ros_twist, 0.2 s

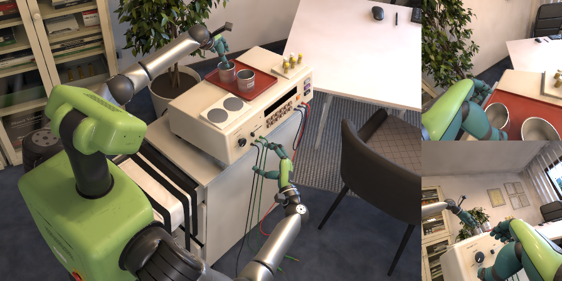R 627 -35 956, 2 98 -20, 80 11 59, 70, tips 15 4 125, 21 89 126, 4 89 125, -12 90 122, -28 92 108. L 840 326 1055, 32 -34 -89, -71 -70 1, 83, tips 15 2 125, 21 -95 125, 4 -98 126, -13 -94 122, -28 -94 107. Camera -219 -577 2125, 50 45 -74, 69 -73 2

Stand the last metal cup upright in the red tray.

right_twist: {linear: {x: 0.000, y: 0.000, z: 0.000}, angular: {x: 0.00, y: 0.00, z: 0.00}}
right_gripper: {position: 0.070}
right_thumb: {thumb_x: 0.000, thumb_y: 0.000, thumb_z: 0.000}
right_index: {index_x: 0.000, index_y: 0.000, index_z: 0.000}
right_middle: {middle_x: 0.000, middle_y: 0.000, middle_z: 0.000}
right_ring: {ring_x: 0.000, ring_y: 0.000, ring_z: 0.000}
right_little: {little_x: 0.000, little_y: 0.000, little_z: 0.000}
left_twist: {linear: {x: -0.107, y: 0.010, z: 0.136}, angular: {x: 0.00, y: 0.00, z: 0.00}}
left_gripper: {position: 0.091}
left_thumb: {thumb_x: 0.000, thumb_y: 0.000, thumb_z: 0.000}
left_index: {index_x: 0.000, index_y: 0.000, index_z: 0.000}
left_middle: {middle_x: 0.000, middle_y: 0.013, middle_z: 0.001}
left_ring: {ring_x: 0.000, ring_y: -0.012, ring_z: 0.001}
left_little: {little_x: -0.001, little_y: -0.005, little_z: 0.002}
